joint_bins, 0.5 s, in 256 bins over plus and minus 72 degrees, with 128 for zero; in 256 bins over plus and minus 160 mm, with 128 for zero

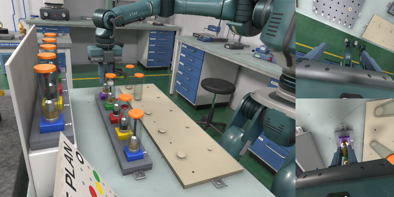R joints 89 51 -102 70 -86 79 -69, 543 -382 942, -1 0 -100, -100 4 1, 18. L joints -25 130 41 117 126 -82 47, 370 251 1159, 0 0 -100, 0 -100 0, 110. Torso joints 441. Base. Camera 794 304 1213, -49 -76 -42, -86 51 8

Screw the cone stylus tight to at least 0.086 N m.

130 127 124 127 130 126 233 32 128 128 128 128 128 128 128 255 129 128 128 128
